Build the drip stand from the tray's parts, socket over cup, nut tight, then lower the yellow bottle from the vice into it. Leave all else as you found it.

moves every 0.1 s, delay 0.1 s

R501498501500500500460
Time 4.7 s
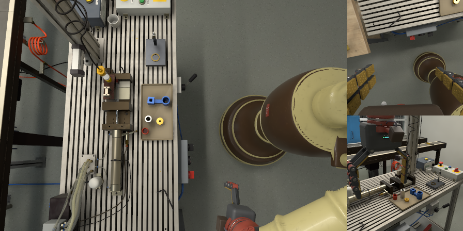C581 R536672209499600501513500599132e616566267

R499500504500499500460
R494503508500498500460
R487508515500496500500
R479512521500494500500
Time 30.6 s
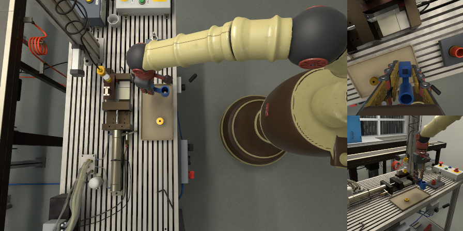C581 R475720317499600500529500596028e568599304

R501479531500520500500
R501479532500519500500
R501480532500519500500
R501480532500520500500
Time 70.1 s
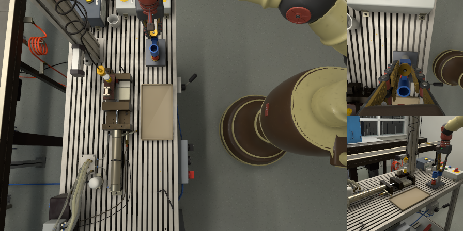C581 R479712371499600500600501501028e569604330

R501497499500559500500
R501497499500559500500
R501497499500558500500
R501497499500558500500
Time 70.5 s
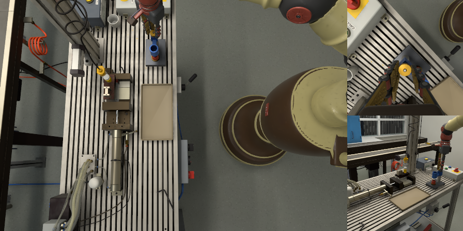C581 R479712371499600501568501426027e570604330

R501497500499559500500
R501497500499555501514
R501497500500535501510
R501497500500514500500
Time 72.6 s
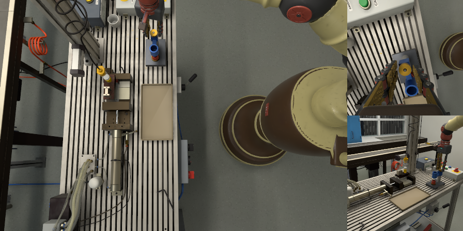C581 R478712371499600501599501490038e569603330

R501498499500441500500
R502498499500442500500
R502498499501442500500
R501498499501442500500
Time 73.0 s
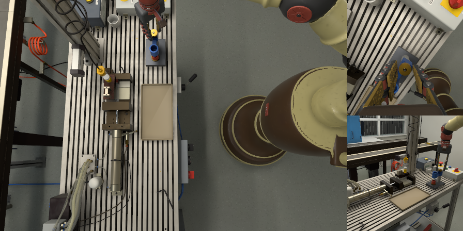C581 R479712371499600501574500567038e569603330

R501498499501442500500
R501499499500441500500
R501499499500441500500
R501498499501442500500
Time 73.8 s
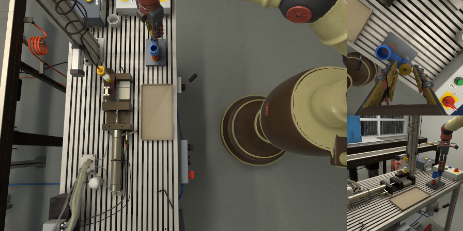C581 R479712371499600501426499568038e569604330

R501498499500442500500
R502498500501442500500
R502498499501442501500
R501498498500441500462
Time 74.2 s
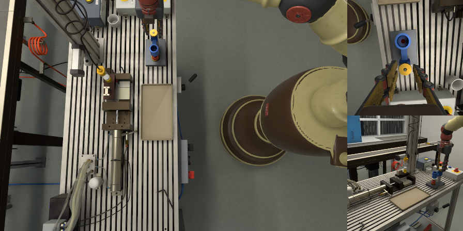C581 R479712371499600501400500491038e569604330

R501498499500441500500
R501498499501445500500
R501498499501465500500
R501498499500486500500
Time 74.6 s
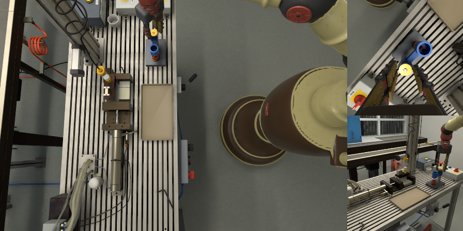C581 R479712371499600501436500423037e569604330

hold
hold
hold
hold
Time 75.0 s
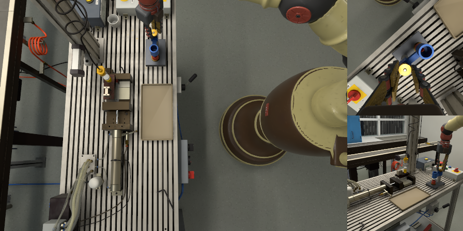C581 R478712370499600501441500420028e569604330

R502498500500523500500
R502498500500546500500
R502498500500557500500
R502498499500557500500
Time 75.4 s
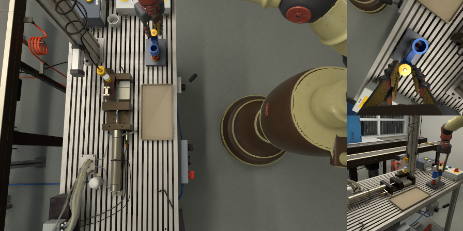C581 R478712370499600501414500450028e569604330

R502498499500558500500
R502498499499558500500
R502498500499558500500
R502498499499558500500
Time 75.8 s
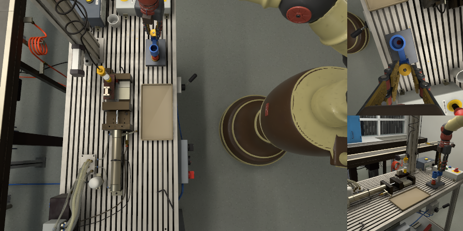C581 R478712371499600501404499528028e569603330

R502498499500558500500
R502498499500558500500
R502498499500557500500
R502498499499557500500
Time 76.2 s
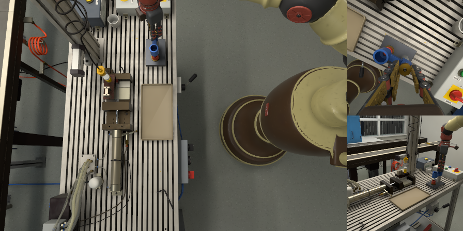C581 R478712371499600501456499590028e570603330

R502498499499557500500
R501498499499558500500
R501497499499558500500
R501497499499557500500
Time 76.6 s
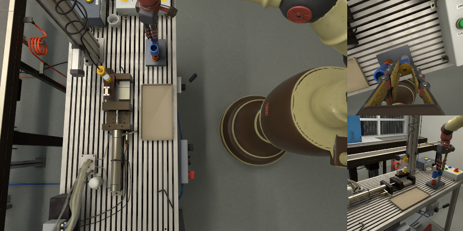C581 R479712371499600501535499594027e570603330

R501497499499557500500
R501497499500557500500
R501497500500558501500
R501497500500558501500
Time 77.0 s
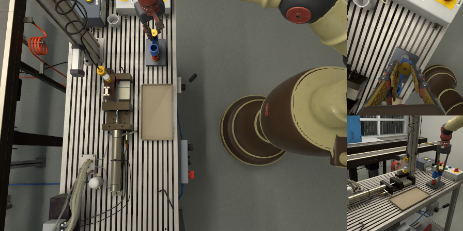C581 R479712370500600501592500540028e569604330

R501497501500558501500
R501497501500559500500
R501498500499558501500
R501498500500558501500
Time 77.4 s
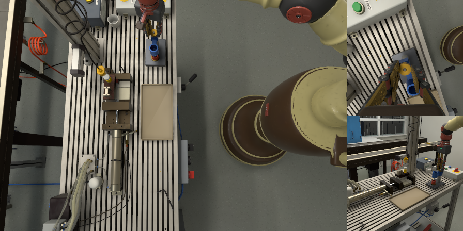C581 R479712370500600501595501469028e569604330

R502498500500558500500
R501498499500559500500
R500498499500558500500
R501498499500554500500
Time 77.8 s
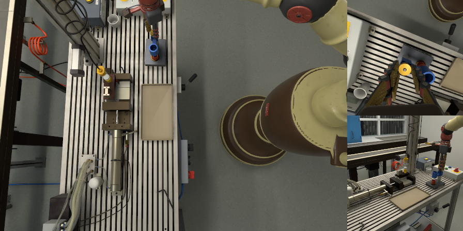C581 R479712371499600501533501406028e569604330

R502498499499535500500
R502498499500515500500
hold
hold
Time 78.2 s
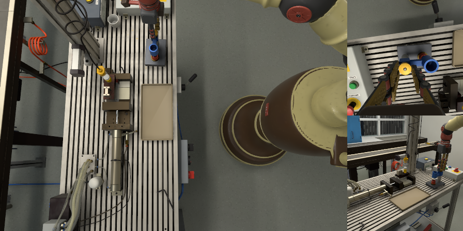C581 R479712371499600501493501400029e569604330

R501498499500501500515
R501498499500500500514
hold
hold
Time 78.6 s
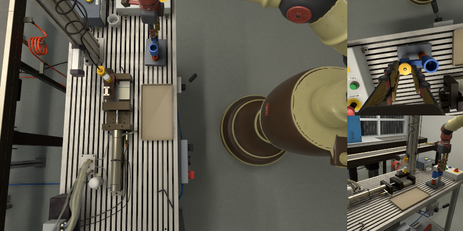C581 R479712371499600501492501400028e569604330

hold
hold
hold
hold
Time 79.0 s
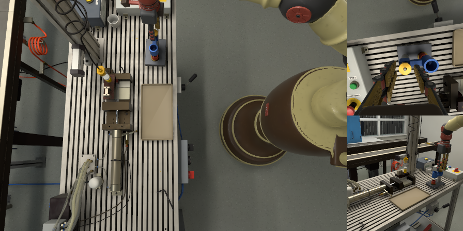C581 R478712371499600501492501400043e569604330

R502498499500496501500
R501499499500477501500
R501498499500456500500
R501498499501444500500
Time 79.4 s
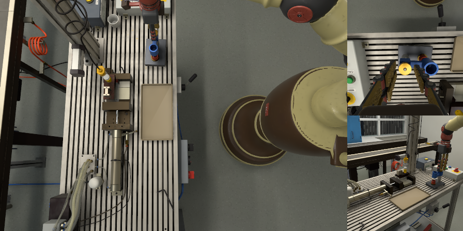C581 R479712371499600501513501401043e570603330

R501498499501441500500
R502498498501441500500
R501498499501441500500
R501498499501442500500
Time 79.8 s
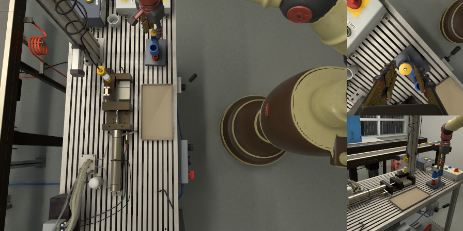C581 R479712371499600501582501443043e570604330

R501498499500442500500
R501498499500441500500
R501498500501441500500
R502499499501441500500
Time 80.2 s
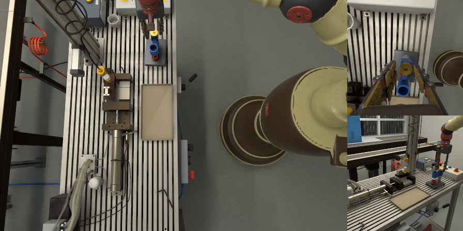C581 R478712371499600501597501523043e570604330

R502498499501442500500
R501498499501442500500
R501497499501445500500
R501494499500462500500
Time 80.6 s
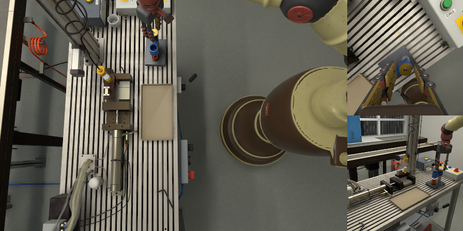C581 R479712371499600501549500587043e570603330

R501488499500480500500
R500479499500487500500
R499473496500486501508
R494476490498485505500
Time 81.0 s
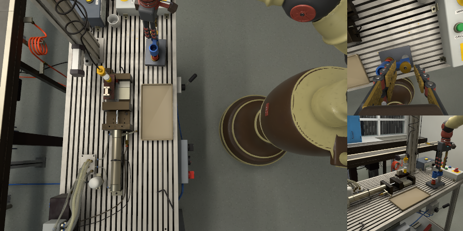C581 R478707371499600501518500598043e570602329

R489484484495485509500
R484491479493486512500
R481495477492488514500
R480497476493488515500
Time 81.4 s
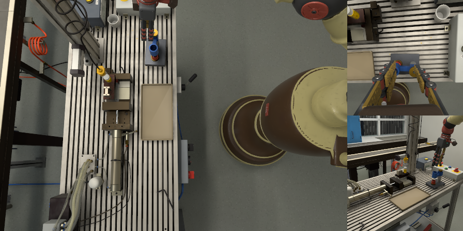C581 R473701364486599492496507600047e573598328

R481497476493488515500
R481497476493489516500
R481497476494489516500
R481497477495489517500
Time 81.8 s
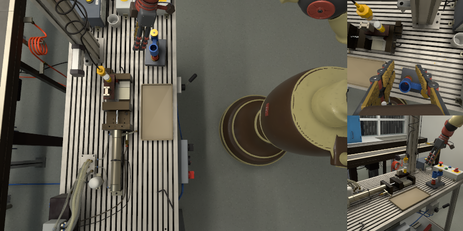C581 R464701354469593480478514597051e576596328

R481496476495489517500
R481497476495490518500
R481497476496491518500
R481497477497491518500
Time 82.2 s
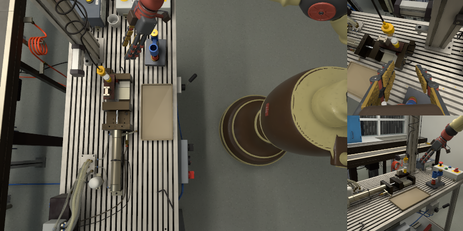C581 R456700345452582468460512591051e576597327

R481496477497491518500
R482497477497492518500
R484497479497493517500
R488497485498495513500
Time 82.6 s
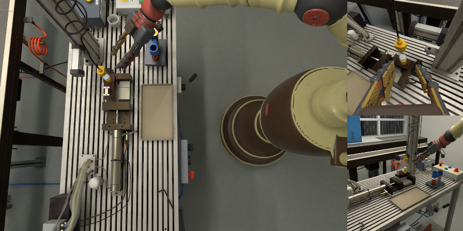C581 R448699335439567459447504585051e576601327

R493497491499497509500
R497497495500499505500
Re491500503
hold
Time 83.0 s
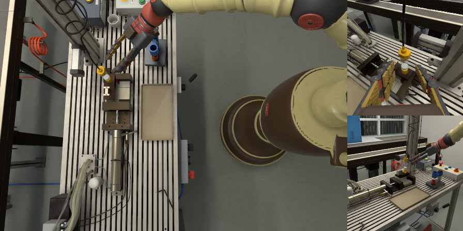C581 R445699332433560455443498582051e575604326

hold
hold
R499503497
R495507493
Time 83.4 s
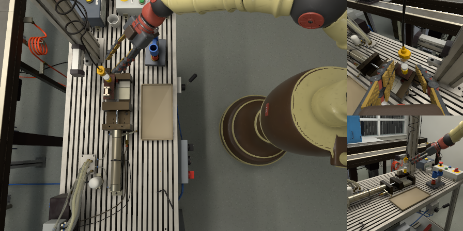C581 R445699332433560455444499583051e575603327

R489514489500499500500
R485516487
R485516487
R487512488500500501460
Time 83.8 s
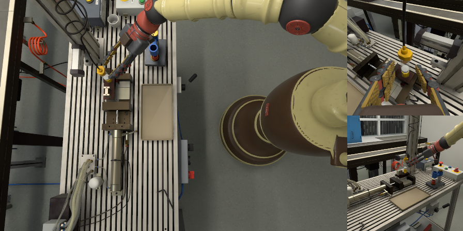C581 R439705328434560455443499582051e570608326

R491508491500501501460
R494504494500501500460
R497501497
R499499499500500500460
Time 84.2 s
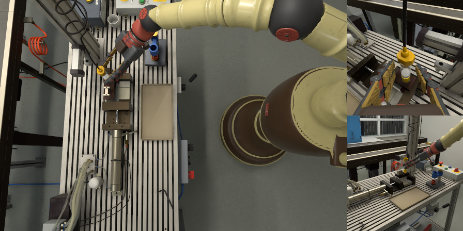C581 R435709325434560455443499582047e567613324

R501498500500500500460
R502498500500500501464
hold
R502498499500500500500
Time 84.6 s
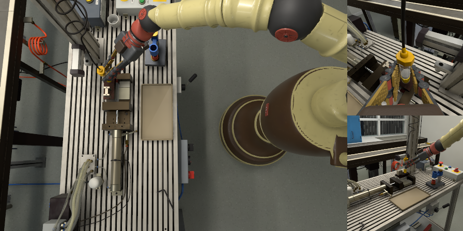C581 R435709325433559455443498582024e566613324

R501498499
hold
hold
R501491500
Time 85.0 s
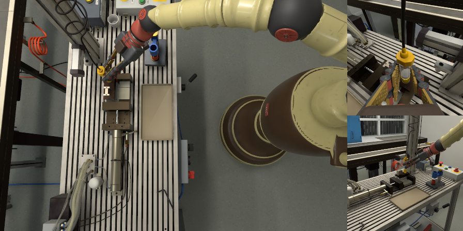C581 R435709324434560455443499582024e566613324

R501482500
R502470500500499500500
R502462499
R504455501
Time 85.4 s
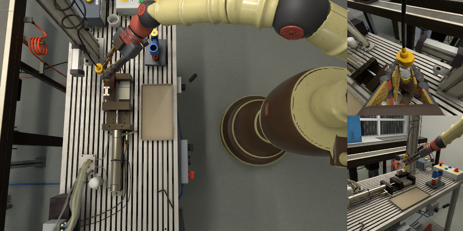C581 R435701325434560455443499582024e568610324

R507451503500501500500
R521461513500502500500
R535477522500504500500
R545491529500505500500
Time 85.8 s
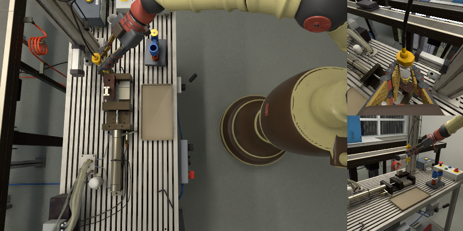C581 R440685328433560457445498583024e575599323

R547496531500506500500
R547499531500506499500
R546500530500506499500
R546500530500506499500
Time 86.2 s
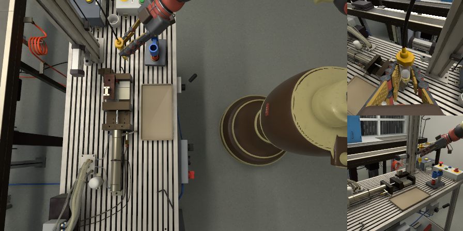C581 R459684340429559462452498588024e588590325

R546500530500505500500
R543500529500505500500
R538502525500505500500
R525507516
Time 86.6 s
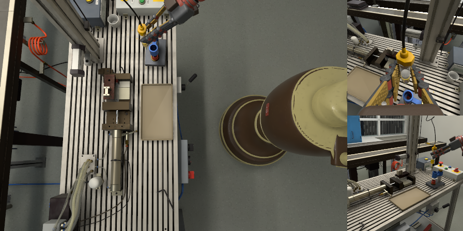C581 R477684353426559468459498591024e601585326

R512511507
R503509501
R501503500500501500500
R502498499500501500500
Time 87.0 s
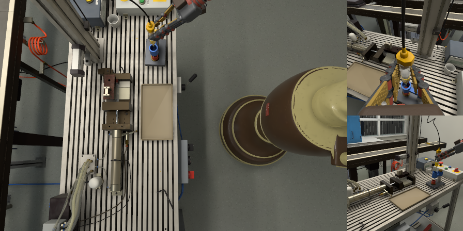C581 R482688356426559469461499592024e603585328

hold
hold
hold
hold
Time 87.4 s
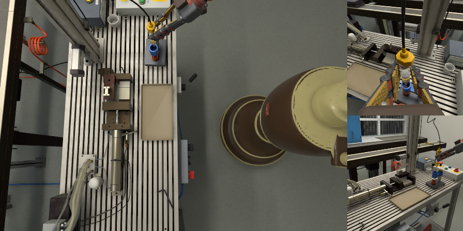C581 R482688356426559470461499592024e604585328

R500502499
R500506498
R499512498
R499514498
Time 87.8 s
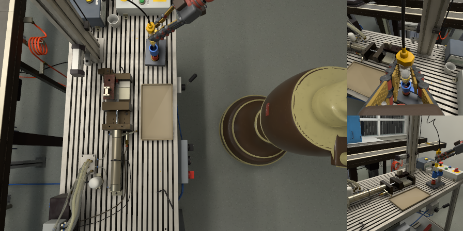C581 R482690356426559470461499592024e603585328

R500516498
R501515498
R501513499
R501511499
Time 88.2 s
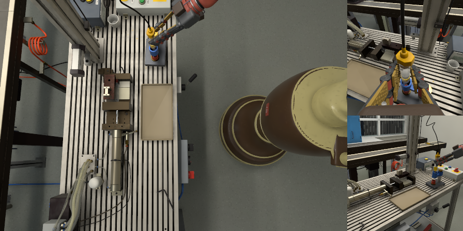C581 R481697355426559469461499592024e600589329

R501511499
R501512499
R501512499
R502512499
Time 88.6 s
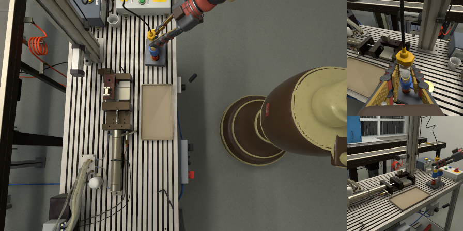C581 R481702355426559469461499592024e598592331

R502511499
R501509499
R500506499
R501504499
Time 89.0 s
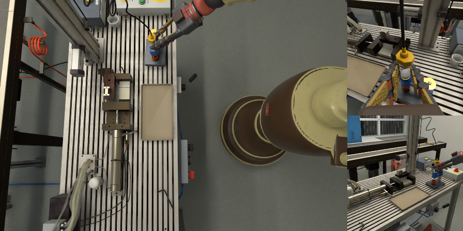C581 R481707355426559469461499592024e597595332

hold
Re492495504
hold
hold
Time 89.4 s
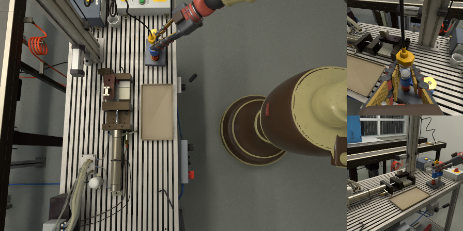C581 R481708356425559470461499592024e596595332

R501500498
R501500498500500500522
hold
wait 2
Re495498502
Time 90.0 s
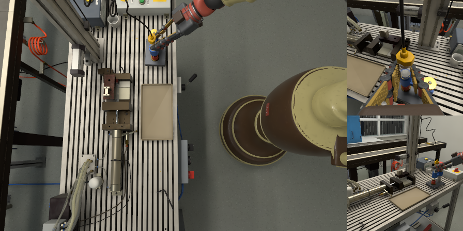C581 R481708355425559470461499592025e596595333

hold
hold
hold
R502497499500500500514
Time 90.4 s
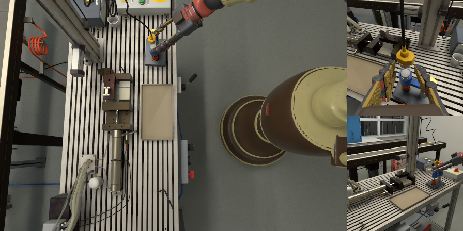C581 R481709355425559469461499592046e595594333

R506494501
R513489504
R523481508
R531474512
